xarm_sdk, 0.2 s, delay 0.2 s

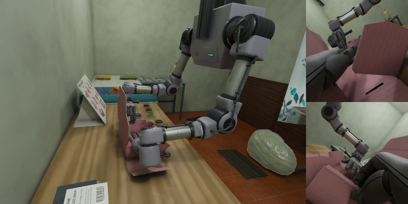R 412 -128 854, 0 58 -82, -2 82 58, 3, tips 14 41 123, 21 59 126, 5 59 127, -12 43 56, -28 40 50. L 396 82 780, -5 -46 -88, -2 89 -46, 29, tips 55 -104 74, 30 -143 97, 5 -153 102, -20 -145 97, -44 -122 85. Base. Camera 564 726 1256, -29 -91 -31, -96 29 6
right.set_servo_cartesian([411.6, -128.4, 854.1, 144.7, 0.5, -179.2])
right.set_gripper_position(31)
right.move_thumb(14.4, 40.8, 122.6)
right.move_index(21.5, 59.3, 126.4)
right.move_middle(5.0, 59.3, 126.7)
right.move_ring(-11.8, 42.6, 55.8)
right.move_little(-27.8, 40.2, 50.4)
left.set_servo_cartesian([395.6, 82.4, 779.8, -152.4, -3.4, 179.8])
left.set_gripper_position(260)
left.move_thumb(55.4, -103.6, 74.3)
left.move_index(30.3, -143.2, 97.1)
left.move_middle(5.0, -152.8, 102.3)
left.move_ring(-20.1, -144.7, 97.4)
left.move_little(-44.2, -121.8, 85.0)
base.move(0.0, 0.0, 0.0)

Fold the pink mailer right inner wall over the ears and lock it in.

right.set_servo_cartesian([410.4, -130.3, 855.4, 136.4, 0.4, -179.2])
right.set_gripper_position(0)
right.move_thumb(19.5, 67.8, 110.6)
right.move_index(19.6, 36.0, 115.6)
right.move_middle(5.0, 38.6, 114.3)
right.move_ring(-11.6, 42.6, 55.7)
right.move_little(-27.4, 39.5, 50.9)
left.set_servo_cartesian([392.4, 81.5, 774.9, -151.8, -5.0, 179.7])
left.set_gripper_position(262)
left.move_index(30.2, -143.5, 96.5)
left.move_ring(-20.2, -144.4, 97.6)
left.move_little(-44.5, -121.8, 84.9)
